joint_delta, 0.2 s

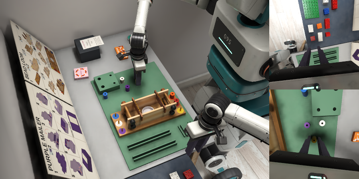R joints 98 44 -115 106 -90 70 -112, 439 -205 29, 0 0 -100, -12 -99 0, 31. L joints 117 68 -111 126 -87 83 -30, 395 286 157, 14 1 -99, 99 6 14, 31. Torso joints 324. Base. Camera 758 681 1114, -20 -60 -78, -95 32 0

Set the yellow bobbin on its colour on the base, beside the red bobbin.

R500500500501499500501478 B500500500
